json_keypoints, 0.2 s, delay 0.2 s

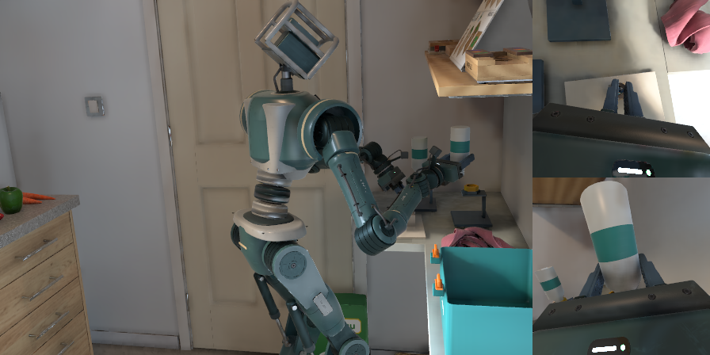R 494 -244 259, 95 18 25, 19 -98 0, 55. L 420 -86 91, 37 -52 -77, -82 -57 0, 11. Base. Camera -775 -1599 675, 40 89 -24, 90 -42 -6
{"right": {"points": [380.0, -265.6, 229.1, 487.0, -206.8, 259.4, 501.1, -280.8, 259.3]}, "left": {"points": [376.1, -23.1, 183.3, 407.5, -94.9, 91.1, 432.7, -77.3, 91.1]}, "base": [0.0, 0.0, 0.000]}

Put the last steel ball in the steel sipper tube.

{"right": {"points": [379.8, -265.9, 229.3, 487.1, -208.8, 259.7, 500.6, -279.4, 259.5]}, "left": {"points": [376.5, -23.0, 183.2, 395.9, -103.1, 91.1, 444.9, -68.9, 91.0]}, "base": [-0.1, 0.0, 0.000]}
